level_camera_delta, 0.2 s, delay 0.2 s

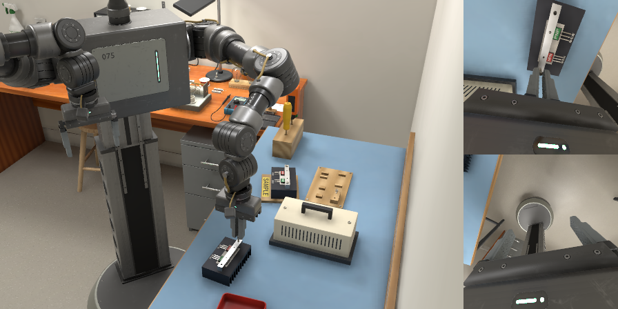R -364 633 1079, 0 100 0, -91 0 -42, 110. L 7 859 998, 0 100 0, -89 0 46, 8. Base. Camera 941, -1 52 85, 100 1 0

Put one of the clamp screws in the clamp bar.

R500500500 L500510500500500500498 B500500500
